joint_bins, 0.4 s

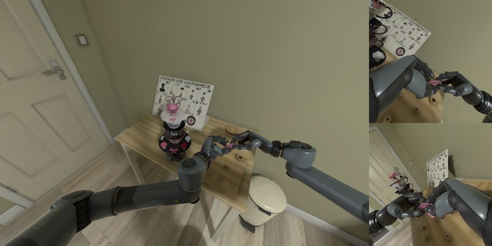R joints -23 73 -2 109 -20 40 149, 461 -260 899, -2 94 -34, 99 6 12, 0, tips 17 38 123, 24 55 124, 6 52 124, -13 42 56. L joints 43 24 -75 113 -20 -49 147, 457 -224 901, 12 -93 -34, -99 -11 -4, 20, tips 17 -29 123, 25 -65 125, 6 -65 125, -13 -40 67. Torso joints 532. Base. Head -6 39. Camera 136 -10 1298, 78 -9 -62, -11 -99 0

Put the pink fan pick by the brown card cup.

128 128 128 128 128 128 128 0 128 128 128 128 128 128 128 128 128 128 128 128 128 128 128 128 128 128 128 18 128 124 128 128 133 128 128 134 128 128 128 128 128 128 128 128 128 128
